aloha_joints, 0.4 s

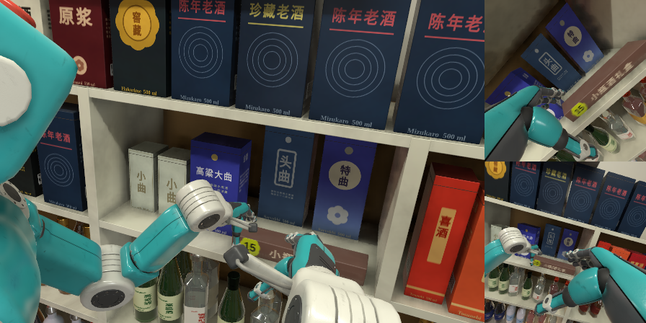R joints 57 54 -28 117 -78 58 -149, 315 -68 1565, -11 74 -67, 82 45 36, 63, tips 10 -8 81, 14 69 82, 3 70 83, -8 70 80, -19 69 68. L joints 35 13 -15 112 -19 -101 50, 413 191 1432, 36 8 -93, -66 -68 -31, 63, tips 10 11 80, 14 -70 82, 2 -73 81, -8 -73 79, -18 -68 68. Torso joints 803. Camera 132 -348 1806, 41 84 -36, 91 -42 7
[0.612, 0.234, -0.258, 1.953, -0.330, -1.759, 0.867, 1.00, 0.010, 0.011, 0.080, 0.014, -0.070, 0.082, 0.002, -0.073, 0.081, -0.008, -0.073, 0.079, -0.018, -0.068, 0.068, 0.986, 0.947, -0.483, 2.050, -1.364, 1.008, -2.603, 1.00, 0.010, -0.008, 0.081, 0.014, 0.069, 0.082, 0.003, 0.070, 0.083, -0.008, 0.070, 0.080, -0.019, 0.069, 0.068, 0.803]

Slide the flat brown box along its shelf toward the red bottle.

[0.606, 0.238, -0.252, 1.958, -0.325, -1.757, 0.864, 1.00, 0.010, 0.011, 0.080, 0.014, -0.072, 0.081, 0.002, -0.073, 0.081, -0.008, -0.073, 0.079, -0.018, -0.069, 0.067, 0.985, 0.948, -0.482, 2.053, -1.364, 1.007, -2.602, 1.00, 0.010, -0.008, 0.081, 0.014, 0.069, 0.082, 0.003, 0.070, 0.083, -0.008, 0.070, 0.080, -0.019, 0.069, 0.068, 0.803]
